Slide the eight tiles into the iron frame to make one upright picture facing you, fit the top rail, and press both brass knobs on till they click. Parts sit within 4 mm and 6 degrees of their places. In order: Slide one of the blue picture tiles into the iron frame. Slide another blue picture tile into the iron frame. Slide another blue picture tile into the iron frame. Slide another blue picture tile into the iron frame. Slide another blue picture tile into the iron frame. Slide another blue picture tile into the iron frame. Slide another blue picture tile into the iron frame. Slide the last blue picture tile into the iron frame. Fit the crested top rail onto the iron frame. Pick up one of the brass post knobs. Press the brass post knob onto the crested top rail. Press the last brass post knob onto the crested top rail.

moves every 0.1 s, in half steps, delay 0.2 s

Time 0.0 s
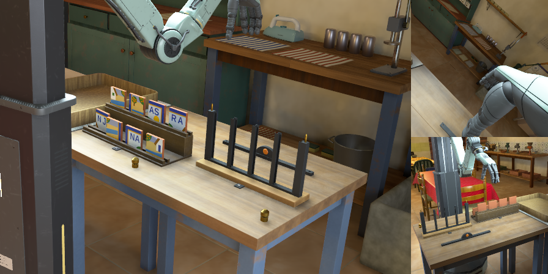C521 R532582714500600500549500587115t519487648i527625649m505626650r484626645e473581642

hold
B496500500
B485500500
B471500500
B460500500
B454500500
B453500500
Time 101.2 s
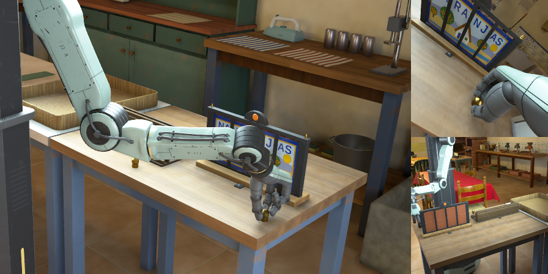C521 R550672575502600503566496575021t519534648i531573650m508576649r486548580e447617563

Rt500499500i500501500m500496500
Rm500496500
Rt500502500i500498500m500501500
Rt501516496i499492498m500496498r500500498
Rt502524493i498488496m499492496r500500496
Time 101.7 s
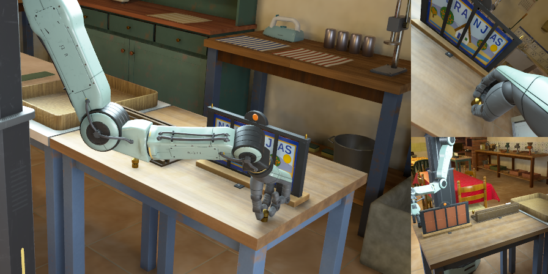C521 R550672575502600503566496575017t519535649i531571650m508571650r486548580e447617563

R500496500
R500478500t503523492i497488495m499489495r500500496
R503454503t503525491i497487495r500500497
R510430512m500489495r500500497
R518414521r500501497
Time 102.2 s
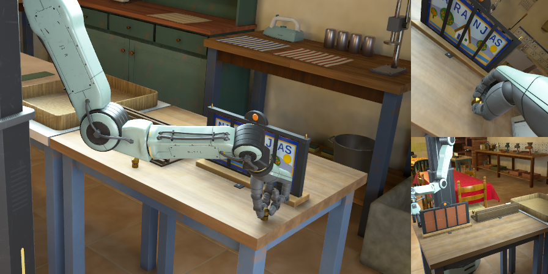C521 R550670575502600503566496575012t519539648i531569650m508571649r486548576e447617563

R524408528t504527490i498486494m500488494r500501497
R530410534t504530488i497484494m499486493r500501497
R533414537t504532487i497483493m499485493r500501497
R536416541t505533486
R539418546i497482493m499484492r500501498
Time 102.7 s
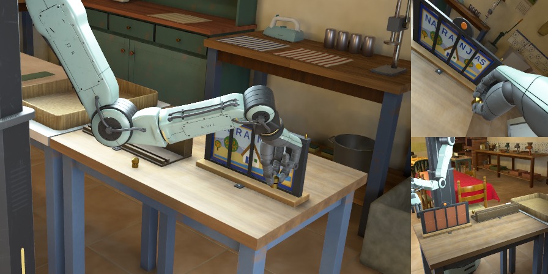C521 R556645582503600503566496575011t519540648i531569650m508571649r486550570e458612565

R542422549t505534486r500502498
R543426552
R545430552
R542442549
R536458543
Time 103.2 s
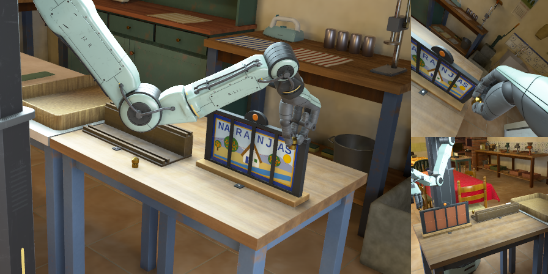C521 R567623595502600503566497575010t519540648i532568650m508571649r486552567e473601570

R528480533
R521500524
R510514512
R503518503
hold
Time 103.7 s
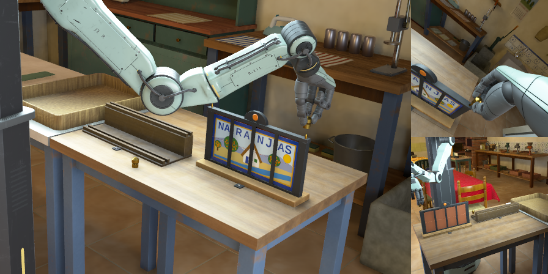C521 R575616605502600502566497575010t519540648i532568650m508571649r486552567e480595573

hold
R500500500
hold
hold
Ri495482492
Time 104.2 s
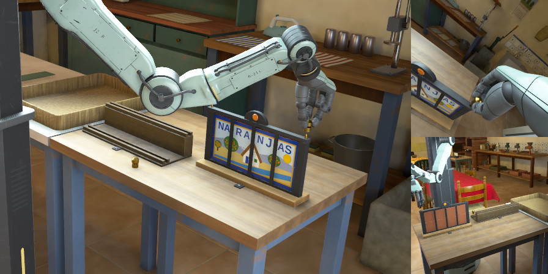C521 R576619605502600503566496575010t519540648i532568650m508571649r486552567e479596573

R498502499
R498508499504500499500
R498514499
R498516499
R500514500
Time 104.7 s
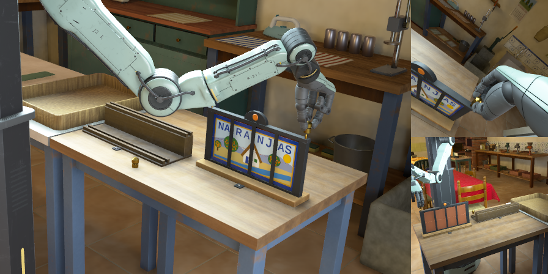C521 R576620605503600505566495575011t519540648i531568650m508571649r486552567e479596573

R500514500
R500514500
R500514500
R498516499
R500522500
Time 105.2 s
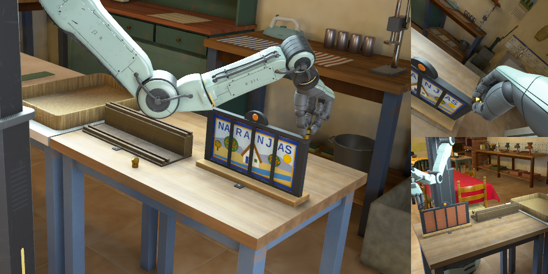C521 R576624605503600505566495575011t519540648i531568650m508571649r486552567e477598573

R500524500
hold
R500524500
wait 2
R500532500
R500538500
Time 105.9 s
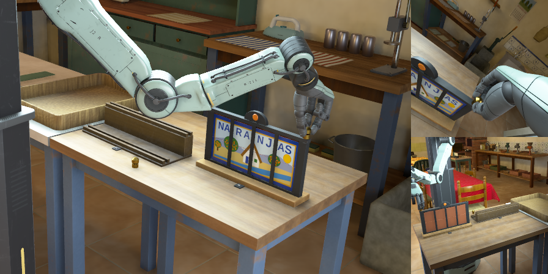C521 R576624605504600505566494575010t519540648i531568650m508571649r486552567e477598573

R500544500
R500548500
hold
hold
R500522500
R500502500
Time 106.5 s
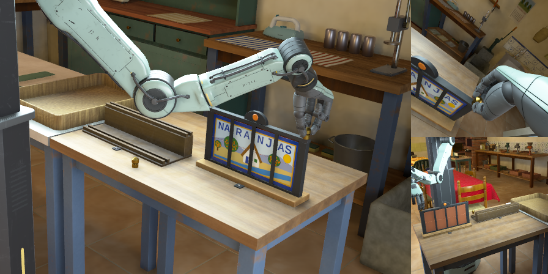C521 R576625605505600505566493575010t519540648i531568650m508571648r486552567e477598573

R502498501
R500496500t504534485i496483493
hold
hold
R500498500t502518494i498491497m500492497
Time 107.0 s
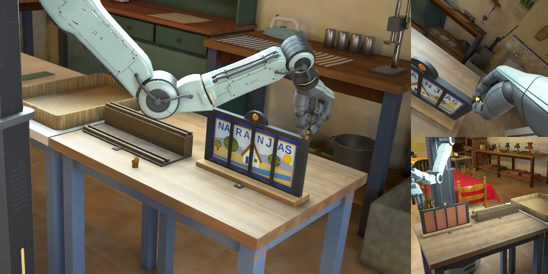C521 R576624605502600505566495575011t519540648i531569650m508571649r486552567e477598573

R500500500t501500500i501500500m500499500
Rt500499500m500501500
Ri500501500
R500500500t500500499m500501499
Ri499501500m500501500
Rt500496500i499505500m500505500r500500501
Rt500492500i500512499m500510500r500498505
Rt500491501i499515499m500512500r500498506
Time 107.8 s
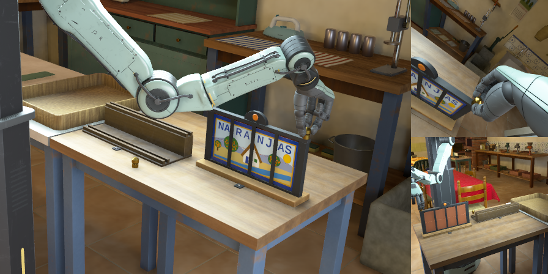C521 R576624605502600505566495575016t520537648i531571650m508574649r486552567e477598573

Rt500494501i500509500m500506501r500499506
R498496499i500503501r500499507
R498478499500498500500r500499506
R495460502t500501500i500499500r500498505
R480454508500494500500r500499502
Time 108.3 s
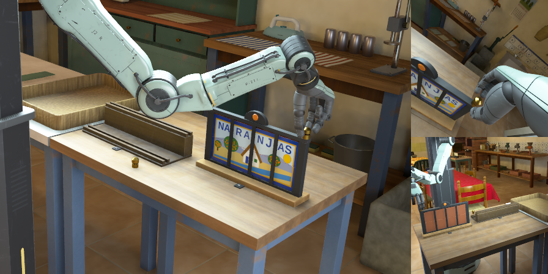C521 R576624605503600505566495575038t519528649i531585650m508584650r486550575e477598573

R461460514499490502500
R434470523499486502500
R413484530500482500500
R402498535500482500500
R401508535499482502500
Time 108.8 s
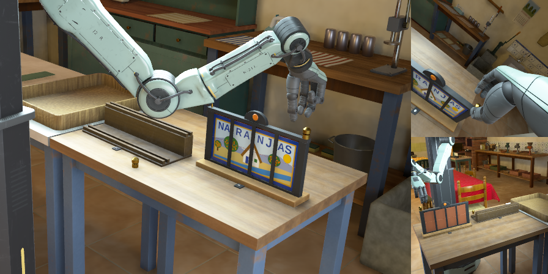C521 R567613608502600505560495580036t519529649i531584650m508584650r487548579e476599574

R401518535499480502500
R401522535499480502500
R402524535501482503500
R402528535501482503500
R402532535499480502500
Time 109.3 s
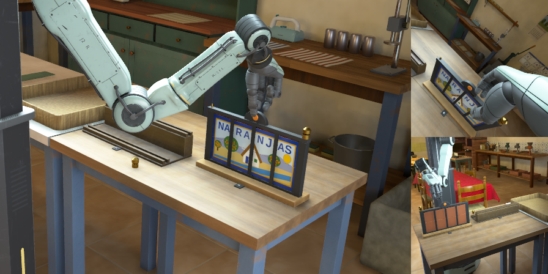C521 R540615617503600504545495589036t519529649i531584650m508584650r487548579e460610577

R403532533499480502500
R405534534499482502500
R405536534499482502500
R408538533501482503500
R408540531501482503500
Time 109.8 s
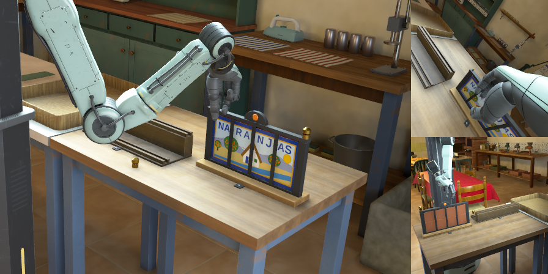C521 R511625628502600504528496596036t519529649i531584650m508584650r487548579e437620578

R408544531499480502500
R410546532499480502500
R413546530500482500500
R413550530502482501500
R415554529501482503500
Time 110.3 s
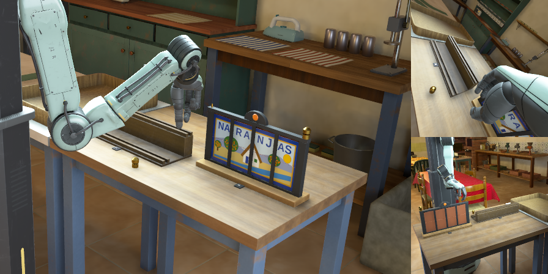C521 R486636637501600504510496599036t519529649i531584650m508584650r487548579e417624574

R418556528499482502500
R424562528500482500500
R432568525502484501500
R450566516502486501500
R469556510502488501500
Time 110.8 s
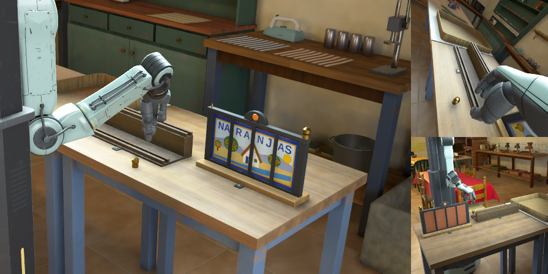C521 R465650644500600503494497600036t519529649i531584650m508584650r487548579e405625568

R485542505502492501500
R495528502
R500514500
hold
hold
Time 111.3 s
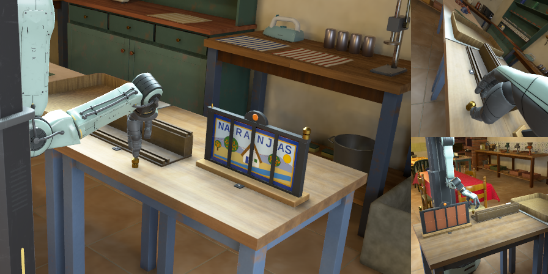C521 R457664647500600503485497599036t519529649i531584650m508584650r487548579e400624564

hold
R500516500t500504500i500496500m500496500
R500532500t500505500i500495500m500494500
R500534500t500505500i500495500
R500526500t500505500i500495500m500494500
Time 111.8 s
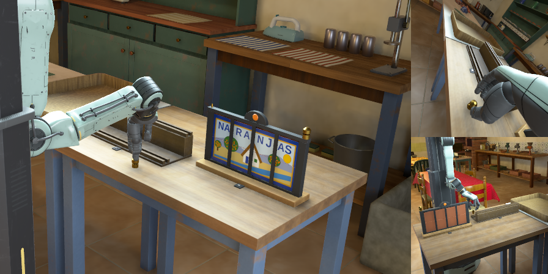C521 R457667647499600504485496599032t520531649i531582650m508582650r487548579e400624564

R500514500t500504500i500495500m500494500
Rt500504500i500495500m500494500
R500500500t500505500i500495500m500494500
Rt500505500i500495500m500494500
Rt499500500i500495500m500500499
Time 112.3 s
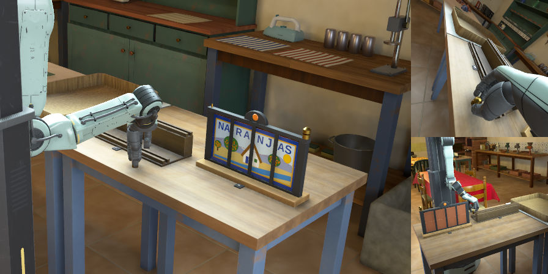C521 R457672647499600504485496599016t520537649i531573650m508572651r487548579e399624563

Ri500494500m500500499
Rt501516495i499494498m500491496r500500499
Rt503530490i498490496m499485494r500500496
Rt504531489i497490495m499485494
Ri497489495r500500496
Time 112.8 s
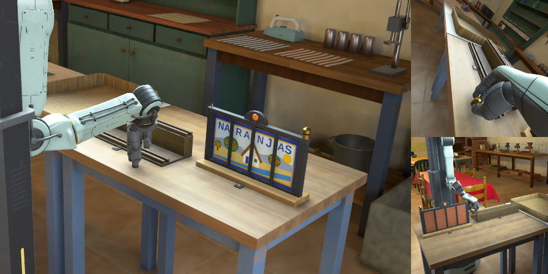C521 R457672647499600504485496599013t519538649i531569650m508571650r487548579e399624563

R502496501t503527490i497488495r500500497
R504478499500504500500m499485493r500500497
R510456501500510500500i498487495r500501497
R525436507500520500500
R543422511500526500500r500501497
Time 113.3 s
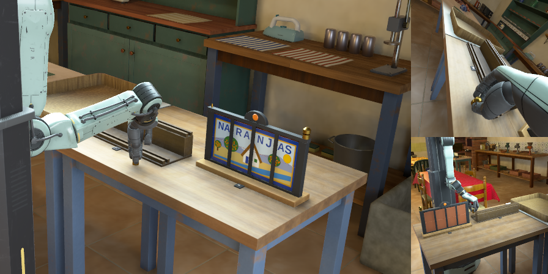C521 R457669647499600504487496599011t520540649i530570650m508571650r487548573e399624563

R555418513500530500500t503531488i497486494m499484492r500501497
R560420517500530500500t503534486i497484494m499482491r500501497
R564424518499530502500t504537483i497482493m499480490r500501498
R566426517498530499500t503534485i497484493m500482491r500502498
R570428517498530499500t502527490i497487495m500485493
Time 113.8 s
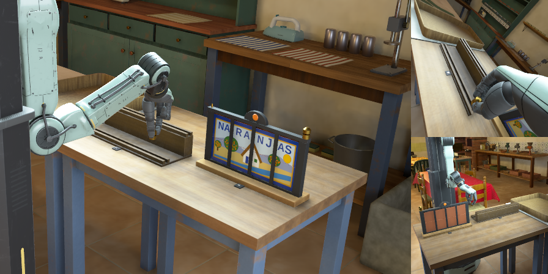C521 R471647651500600504514496599011t520540649i531570650m507570650r486550568e407625569

R570430519500530500500t502528489
R572432519500530500500t501526490i497488495
R574432518501530498500
R576436519501530498500
R575442521498528499500
